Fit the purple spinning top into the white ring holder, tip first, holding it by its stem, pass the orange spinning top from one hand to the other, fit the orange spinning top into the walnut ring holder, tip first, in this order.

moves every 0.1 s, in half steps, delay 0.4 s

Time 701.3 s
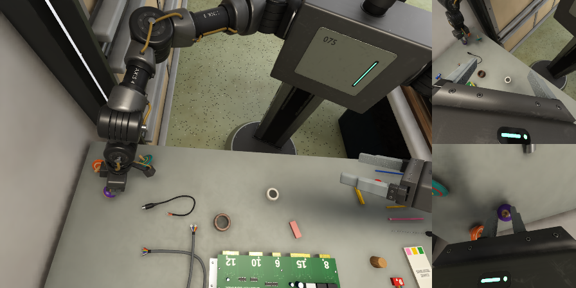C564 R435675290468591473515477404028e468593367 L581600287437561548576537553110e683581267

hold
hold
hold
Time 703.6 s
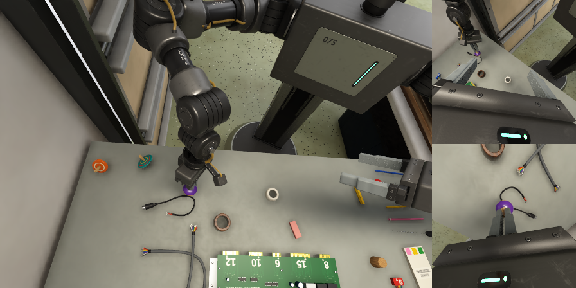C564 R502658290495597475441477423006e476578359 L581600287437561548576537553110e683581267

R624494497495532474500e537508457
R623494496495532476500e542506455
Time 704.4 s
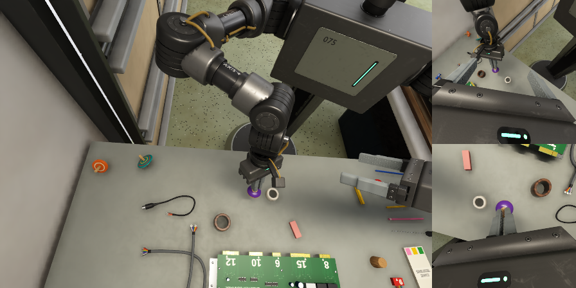C564 R551656289512593465409496458006e490581342 L581600288437561548576537553110e683581267

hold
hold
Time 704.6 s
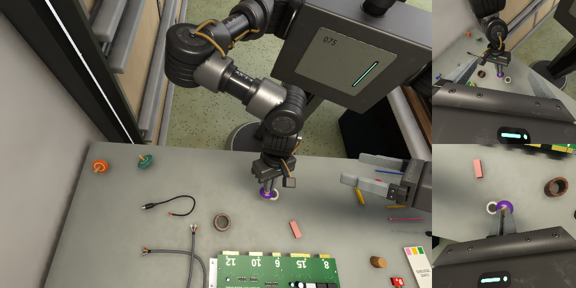C564 R558659289514592464407500464006e494584338 L581600287437561548576537553110e683581267

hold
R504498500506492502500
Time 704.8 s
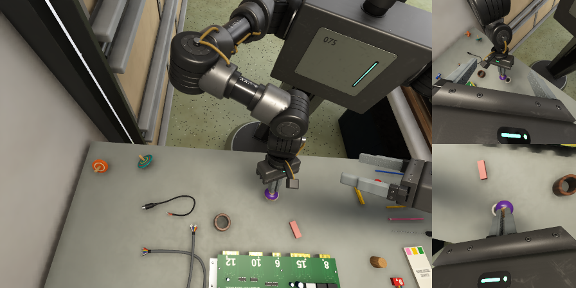C564 R560660288514592463406501465006e495585338 L581600287437561548576537553110e683581267

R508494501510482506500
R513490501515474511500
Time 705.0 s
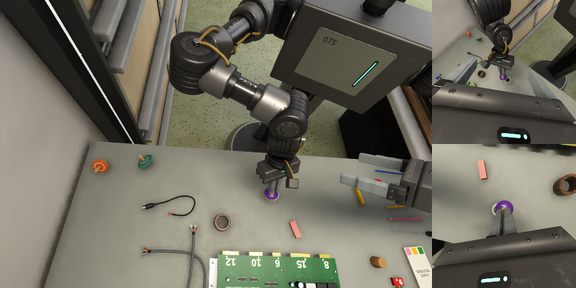C564 R560660289515592463406501465006e495585338 L581599288437561548576537553110e683581267

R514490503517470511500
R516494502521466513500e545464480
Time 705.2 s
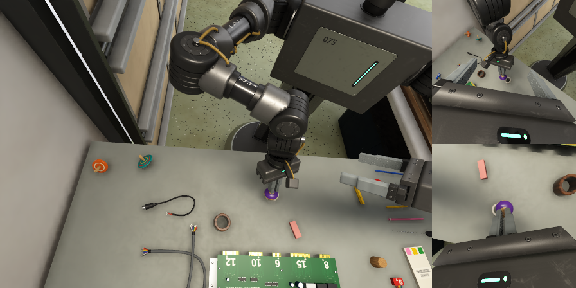C564 R560660289515592464407501464006e495585338 L581600288437561548576537553110e683581267

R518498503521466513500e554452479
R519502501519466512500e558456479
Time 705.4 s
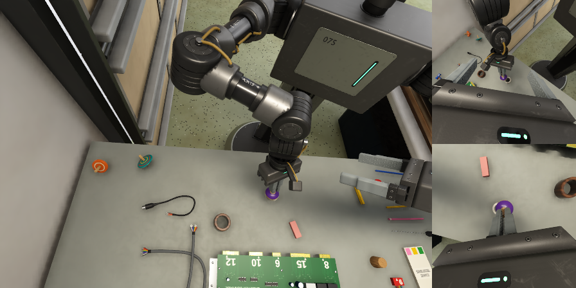C564 R561659289515594468409500458006e496584337 L581600288437561548576537553110e683581267

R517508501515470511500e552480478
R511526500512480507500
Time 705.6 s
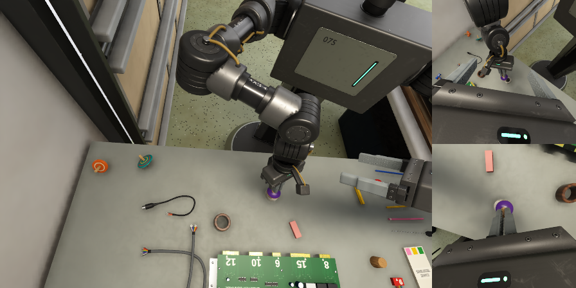C564 R562659289514597478416500446006e502580334 L581600288437561548576537553110e683581267

R504538500
R500544500502498501500
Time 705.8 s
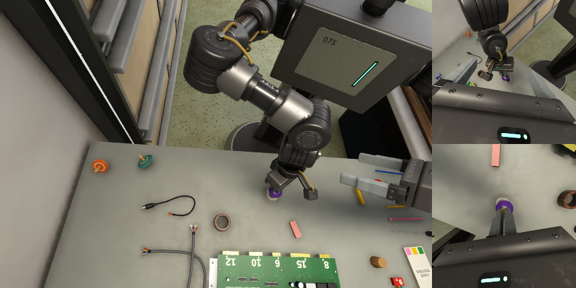C564 R564659289511598486423500437006e508576332 L581599287437561548576537553110e683581267

R500538500
R500524500
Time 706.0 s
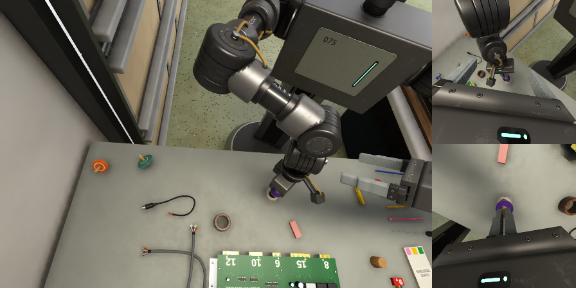C564 R566661289510599491428501430006e512576330 L581599288437561548576537553110e683581267

R502514501
hold
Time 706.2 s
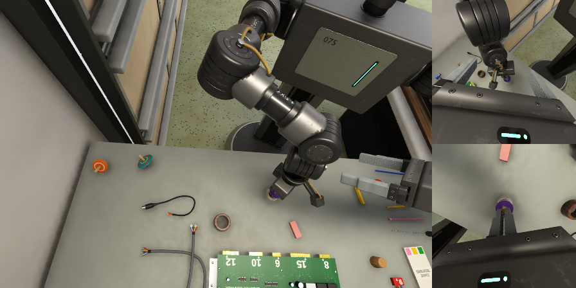C564 R566665289509599492429501430006e512579329 L581600287437561548576537553110e683581267

R500504500500498500523
hold
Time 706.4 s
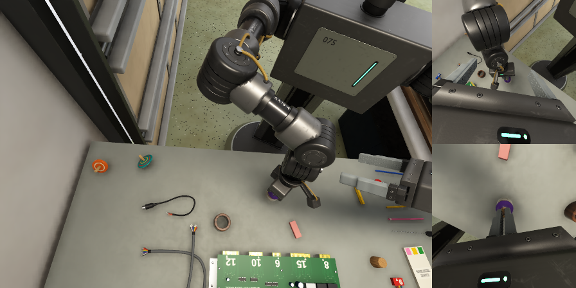C564 R566668289509599492429501430006e512581329 L581600287437561548576537553110e683581267

hold
hold
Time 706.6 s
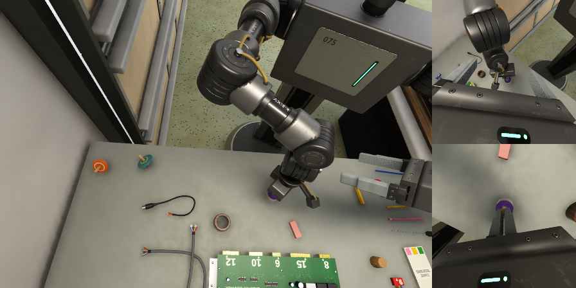C564 R566668289509599492429501430006e512581329 L581599288437561548576537553110e683581267

hold
hold
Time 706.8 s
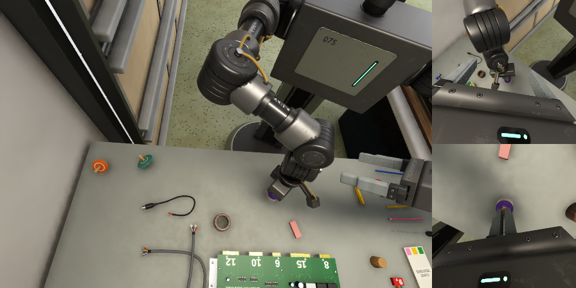C564 R566668289509599492429501429006e512581329 L581599288437561548576537553110e683581267

hold
hold
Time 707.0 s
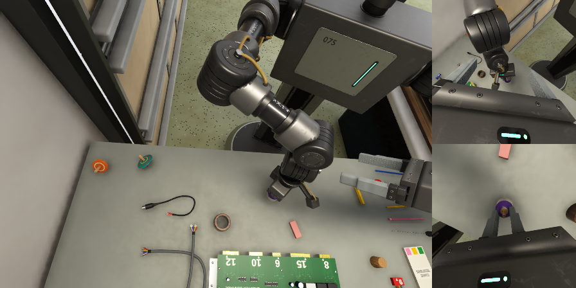C564 R566669289509599492429501429029e512581328 L581600287437561548576537553110e683581267

R498472504
R491444505499502502540
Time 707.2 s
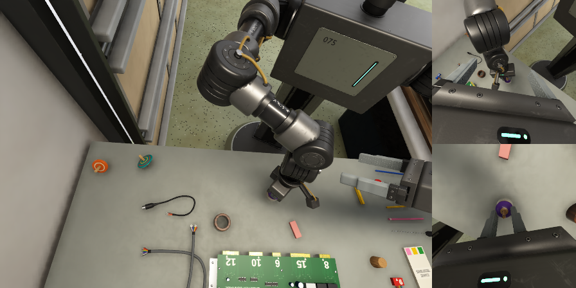C564 R566669289509599492429501429029e512581328 L581599288437561548576537553110e683581267

R468428509499506502500
R440436514498510504500e459448537
R411460518497516503500e443446550
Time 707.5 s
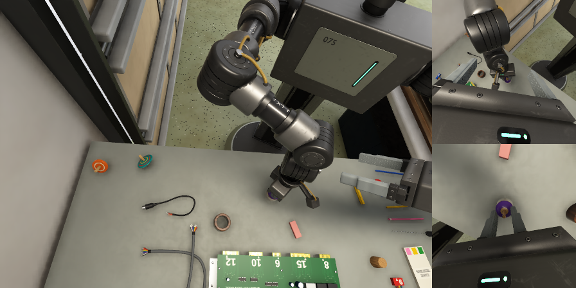C564 R566669289509599492429501429029e512580329 L581600287437561548576537553110e683581267

R388486519497520503500e430464556
R377504521497522503500e423488557
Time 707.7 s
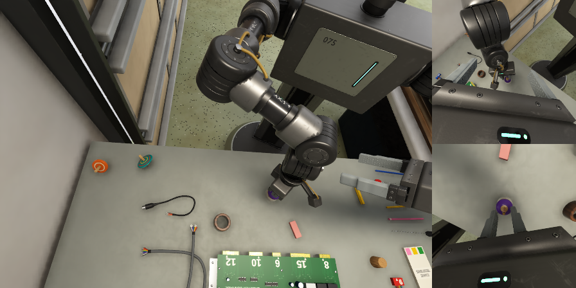C564 R565662290509599492429500430034e510576331 L581600287437561548576537553110e683581267

R377508521497522503500
R375506520496522505500
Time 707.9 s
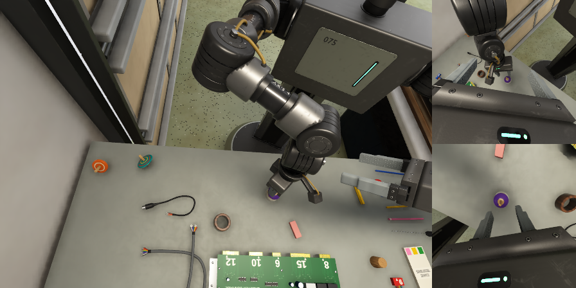C564 R558656291507599491426499433063e505570335 L581600288437561548576537553110e683581267

R378506519498522506500
R378506519496522505500
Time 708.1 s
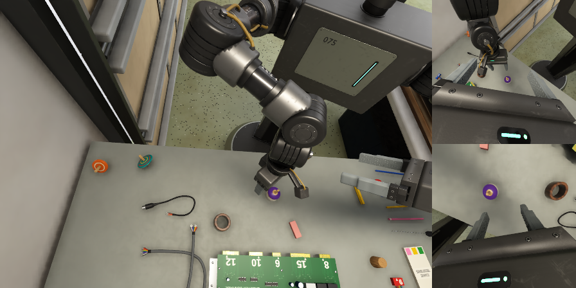C564 R547655293506599489421498438069e497569341 L581599288437561548576537553110e683581267

R378506519496524505500e442506563
R377506521496524505500e448504563
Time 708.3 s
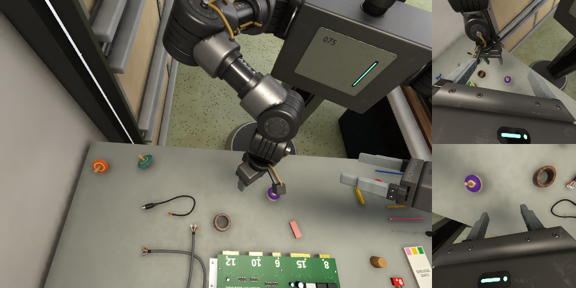C564 R535656295504599487417496444069e490570347 L581600287437561548576537553110e683581267

R377504521496524505500e453506561
R379504522496522505500e455512562
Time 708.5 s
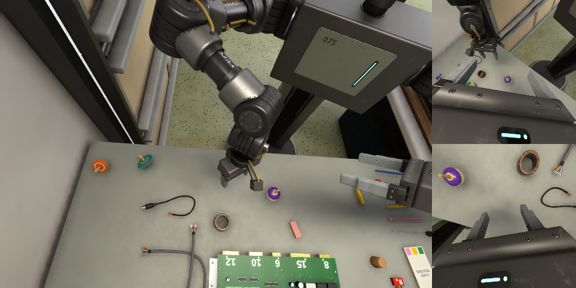C564 R526656296502599486414494449069e486570350 L581600288437561548576537553110e683581267

R377504521496524505500e461512558
R378506519496524505500e468510552
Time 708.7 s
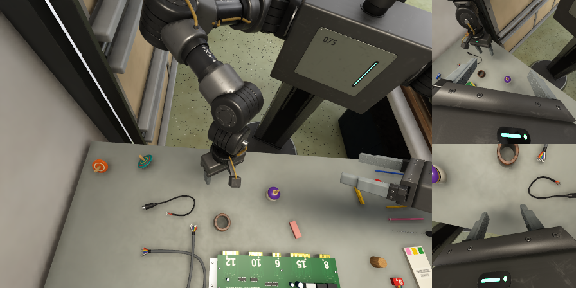C564 R510657298499599484410492458069e478571359 L581599287437561548576537553110e683581267

R377506521496524505500
R380506520496522505500
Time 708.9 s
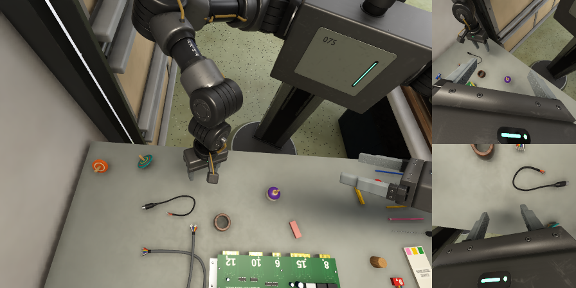C564 R498658300496598483407490466069e473572365 L581600288437561548576537553110e683581267

R379506522496522505500
R377506521496522505500
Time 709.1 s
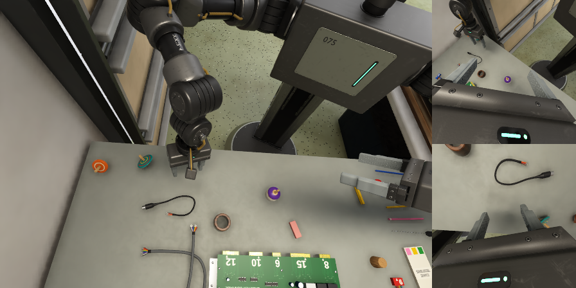C564 R486658302493598482404489473069e470573371 L581600288437561548576537553110e683581267

R377506521496524505500
R377506521496524505500
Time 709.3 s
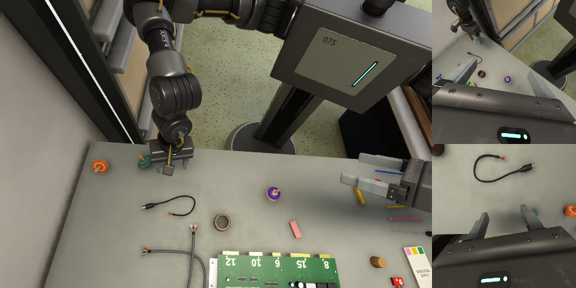C564 R474659304491598482403487481069e467575375 L581599288437561548576537553110e683581267

R378504519496522505500
R380508520496522505500
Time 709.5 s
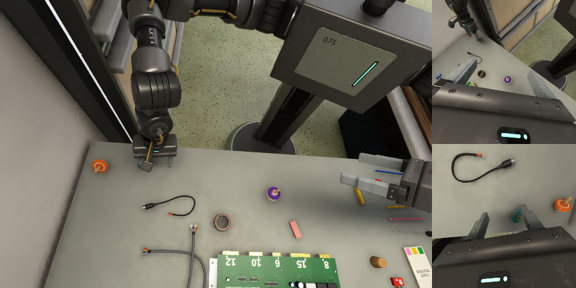C564 R462659306488597481402486488069e465577379 L581599288437561548576537553110e683581267

R385512518495522507500
R409522512496520505500
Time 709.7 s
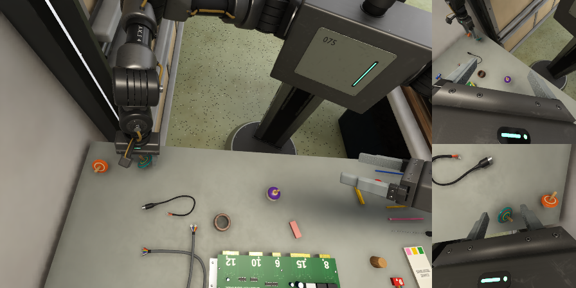C564 R450660308485597481401485497069e464579381 L581599288437561548576537553110e683581267

R435528506496516505500
R467522502498510504500
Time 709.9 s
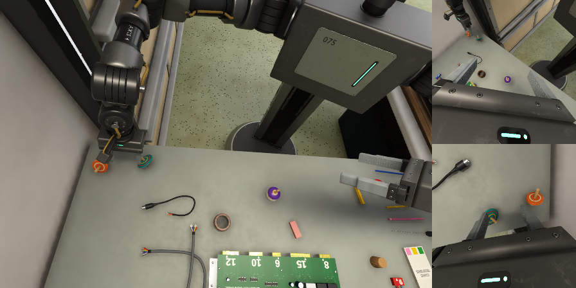C564 R441661310484597481401484502069e463580381 L581599288437561548576537553110e683581267

hold
R501500498
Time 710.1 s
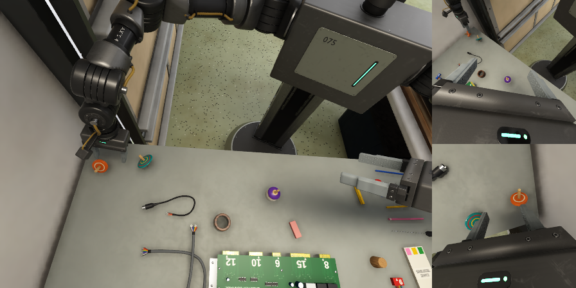C564 R427662312480596481402482512069e463583380 L581599288437561548576537553110e683581267

hold
hold
